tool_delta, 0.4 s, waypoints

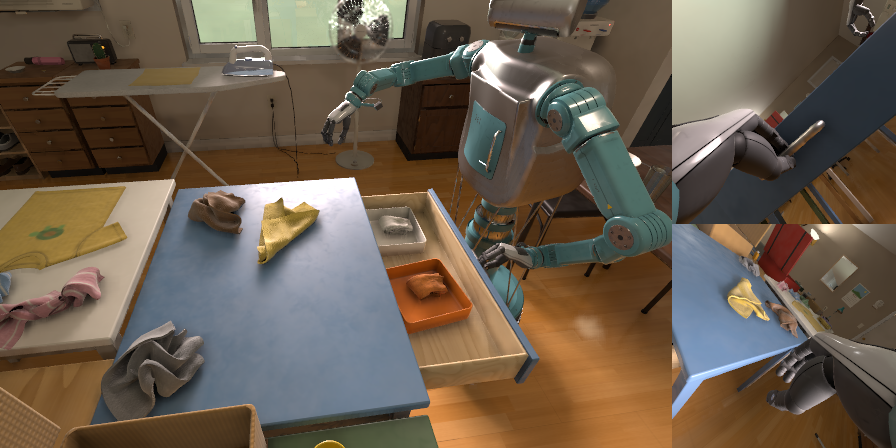R 2 567 1170, -14 98 -9, -82 -17 -55, 24, tips 15 27 125, 21 67 125, 4 67 125. L 426 751 732, -81 58 -14, 57 82 9, 0, tips 15 -43 123, 18 -54 124, 4 -52 125. Base. Camera 785, 0 63 78, 100 -1 0

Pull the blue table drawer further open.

R500499499500500500499t500500500i500500500m500500500 L502505484501500500500t505477489i501515493m500505497 B500500500
